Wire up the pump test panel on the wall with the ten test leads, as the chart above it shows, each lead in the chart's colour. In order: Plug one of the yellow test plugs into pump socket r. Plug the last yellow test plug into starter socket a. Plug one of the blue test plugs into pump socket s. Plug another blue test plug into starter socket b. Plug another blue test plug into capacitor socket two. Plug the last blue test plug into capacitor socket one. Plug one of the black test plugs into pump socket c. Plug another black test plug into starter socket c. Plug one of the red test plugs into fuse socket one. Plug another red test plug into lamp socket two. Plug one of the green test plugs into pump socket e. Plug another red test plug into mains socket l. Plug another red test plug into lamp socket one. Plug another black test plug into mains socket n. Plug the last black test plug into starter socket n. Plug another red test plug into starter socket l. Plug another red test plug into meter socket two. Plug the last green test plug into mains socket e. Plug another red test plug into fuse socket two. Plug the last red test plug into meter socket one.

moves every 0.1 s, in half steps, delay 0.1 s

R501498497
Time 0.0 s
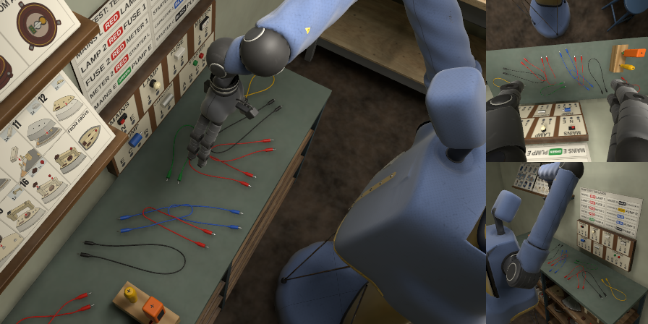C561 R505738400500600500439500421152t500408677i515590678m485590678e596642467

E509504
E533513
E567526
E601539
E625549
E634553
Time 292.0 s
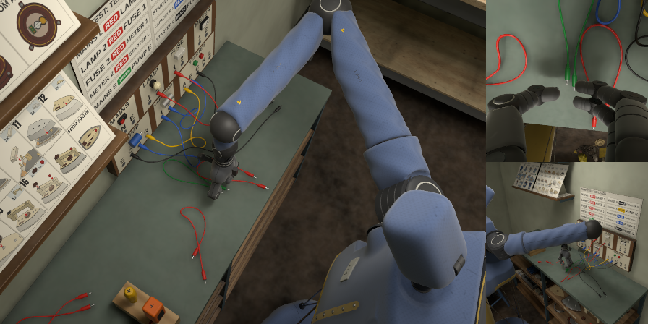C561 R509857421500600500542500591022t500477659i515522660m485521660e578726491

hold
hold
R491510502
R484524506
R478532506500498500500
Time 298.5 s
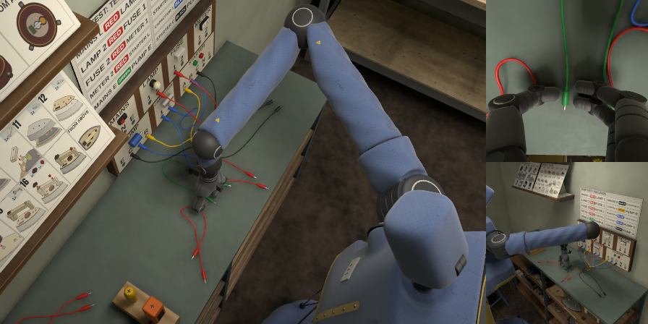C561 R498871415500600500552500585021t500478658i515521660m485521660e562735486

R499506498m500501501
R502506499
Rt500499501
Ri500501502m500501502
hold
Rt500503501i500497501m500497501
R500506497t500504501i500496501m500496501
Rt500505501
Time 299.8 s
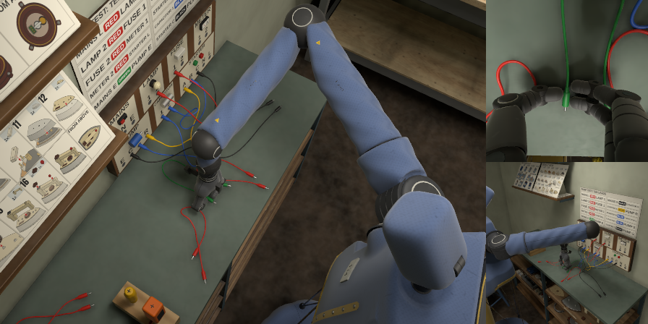C561 R497871415500600500552500585009t500483658i515514660m485514660e561734486

Rt500504500m500496500
Rt500498501i500496501m500501501
Ri500496501
Rt500499500i500500501m500500501
Rt500504498i500498499m500498499
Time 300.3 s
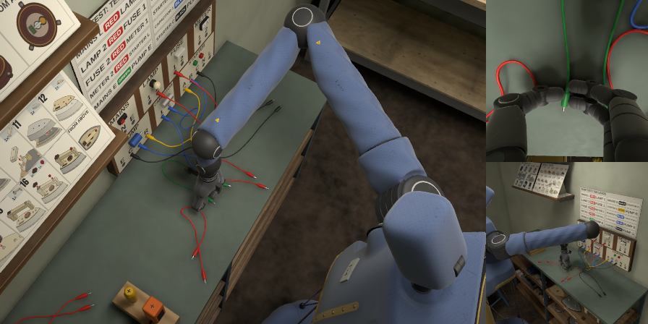C561 R498871415500600500552500585006t500483658i515510660m485513659e561734486

Rt500508497i500496498m500495498
Rt500509496i500494497m500493497
R503498497
R503490497m500494498
R502482496t500505498i500496499m500496499
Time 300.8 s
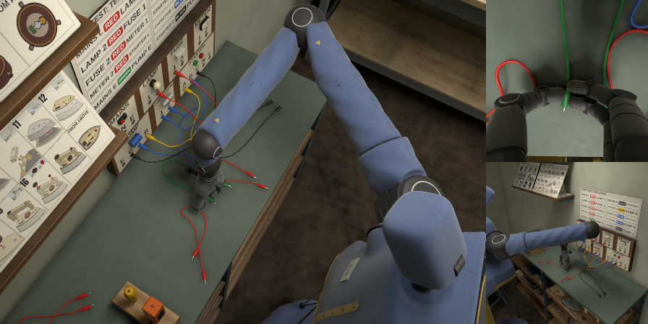C561 R498871415500600500552500585003t500486657i515510659m485512659e562734486

R500474497t500503499i500498499m500497499
R500468497
R502466496
R502476496
R502490499
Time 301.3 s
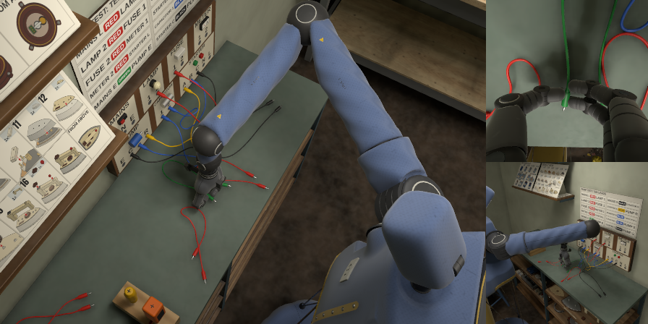C561 R498865415500600500552500585004t500485658i515511660m485512660e564731486

hold
hold
R500482497501502502500t500503499i500497499m500497499
R498462494501506502500
R494452490501516502500e503474497
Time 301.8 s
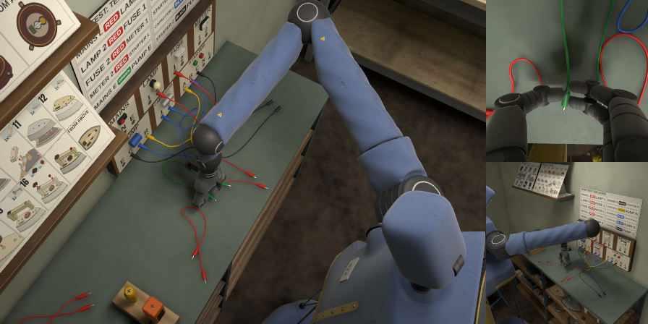C561 R498862415499600500553500585004t500485658i515511660m485512660e564729486

R485450486501526502500e498470494
R479454482503536503500
R477460480504542505500
R473462478504548505500
R472464477504552505500
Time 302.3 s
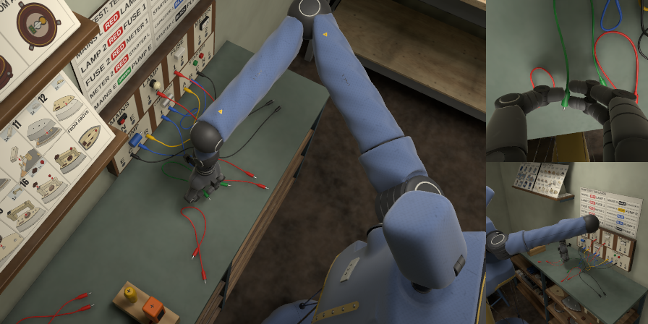C561 R493851412497600503576501565004t500485658i515511660m485512660e560722483

R471468472504556505500e462484475
R467472471505560506500e458484473
R462480469505566509500e454492471
R462490469505570512500e450492467
R461496468505570512500e444468454
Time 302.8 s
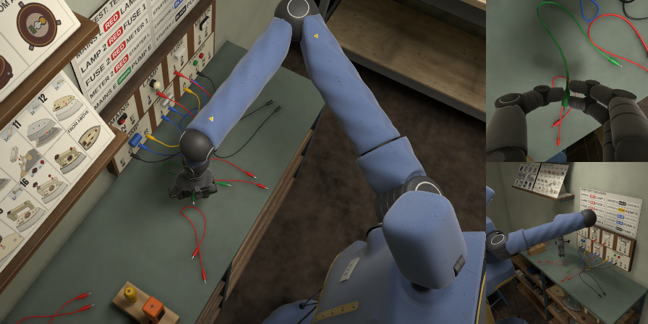C561 R483844405494599509599505515004t500485658i515511660m485512660e548718474

R461494468505570512500e441466448
R461492468505570514500e445482452
R462494472505570514500e448492455
R463494482505570514500e451476450
R464490492503570516500e462472453
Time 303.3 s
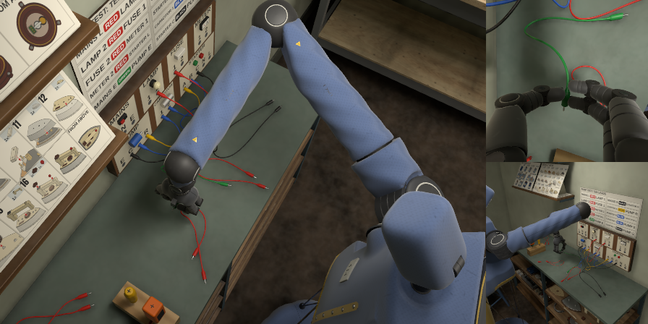C561 R473844398491598519587517453004t500485658i515511660m485512660e533711460

R466488506503570516500e474486470
R468488518503568516500e481498482
R467488526503568516500e481474469
R468488530506566516500e482472468
R467484529506562516500e483490478
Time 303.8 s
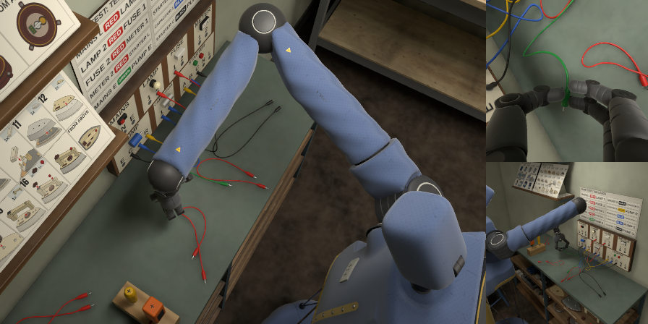C561 R463841403492596527539528412004t500485658i515511660m485512660e527704451

R471486528506560516500e485488476
R471488528506554516500e482476468
R473490526506550516500e484486472
R471494528506544516500e483506483
R465502533506540513500e481520490
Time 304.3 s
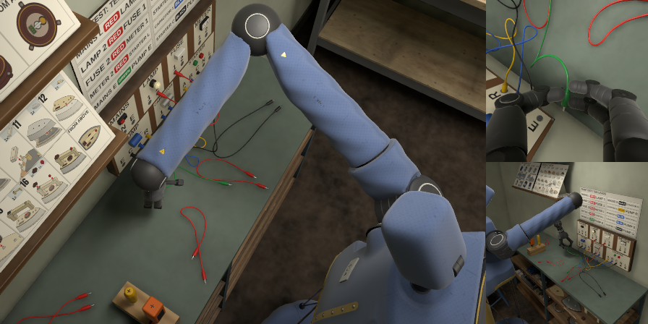C561 R455839411494593536486535407004t500485658i515511660m485512660e524701445

R461512537505532509500e478526490
R461520537505522506500
R465520533504512505500
R470518529503506503500
R477516523
